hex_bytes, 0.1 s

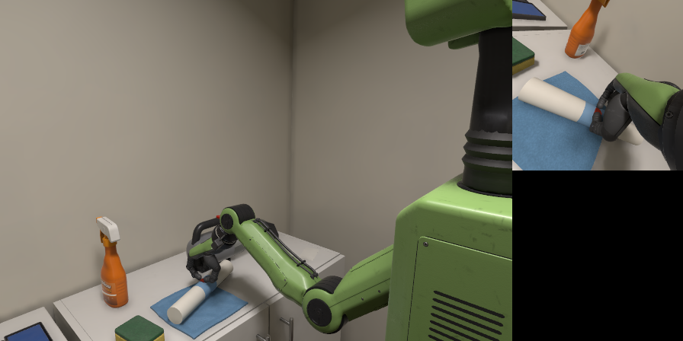R -144 488 822, 0 100 0, -86 0 52, 3, tips 18 33 107, 18 58 108, 6 44 68, -10 42 60. Camera 533, 0 22 98, 100 0 0

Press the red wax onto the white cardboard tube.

800800800800800800F748007E67FF80081A8008008008008008007E9
